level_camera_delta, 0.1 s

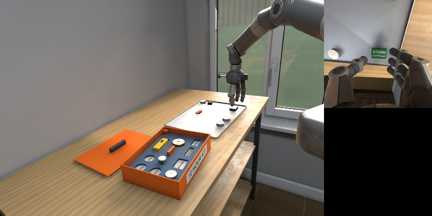R 381 417 1139, 0 100 -1, 58 1 82, 58, tips 0 -41 176, 30 40 178, 0 40 179, -30 40 178. Base. Camera 484, -3 35 94, 100 9 0

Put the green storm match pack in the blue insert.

R498506505501502501501t500499500i500500500m500500500r500500500 B500500500
